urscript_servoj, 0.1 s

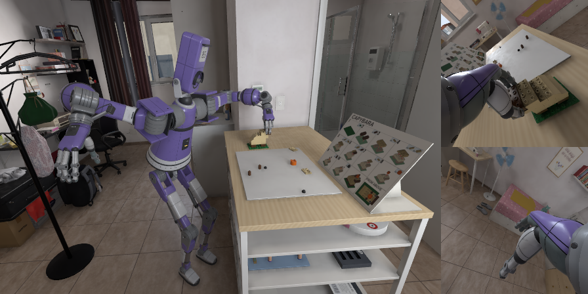R joints 87 142 -52 121 -88 68 -132, 209 -572 266, 0 0 -100, 54 -84 1, 96, tips 15 -12 123, 21 106 124, 4 106 125, -13 107 122. L joints 115 109 -89 106 122 -70 -60, 329 451 106, 0 0 -100, -63 78 0, 57, tips 14 -13 124, 24 -84 125, 6 -85 125, -10 -43 56. Torso joints 435. Base. Camera 911 -788 553, -57 73 -38, 80 60 -6
servoj([1.5235, 2.4840, -0.9150, 2.1061, -1.5410, 1.1860, -2.2991]) # right
rq_move(0) # right
set_thumb([0.015, -0.012, 0.123]) # right
set_index([0.021, 0.106, 0.124]) # right
set_middle([0.004, 0.106, 0.125]) # right
set_ring([-0.013, 0.107, 0.122]) # right
servoj([2.0061, 1.9012, -1.5582, 1.8462, 2.1255, -1.2150, -1.0473]) # left
rq_move(104) # left
set_thumb([0.014, -0.013, 0.124]) # left
set_index([0.024, -0.084, 0.125]) # left
set_middle([0.006, -0.085, 0.125]) # left
set_ring([-0.010, -0.043, 0.056]) # left
set_torso([0.435])
set_base([0.000, 0.000, 0.0000])

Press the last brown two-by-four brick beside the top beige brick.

servoj([1.5226, 2.4835, -0.9138, 2.1066, -1.5411, 1.1865, -2.2977]) # right
servoj([2.0020, 1.9000, -1.5681, 1.8454, 2.1252, -1.2039, -1.0541]) # left
rq_move(143) # left
set_thumb([0.017, -0.056, 0.112]) # left
set_index([0.022, -0.061, 0.122]) # left
set_middle([0.005, -0.061, 0.119]) # left
set_base([0.000, 0.000, 0.0002])
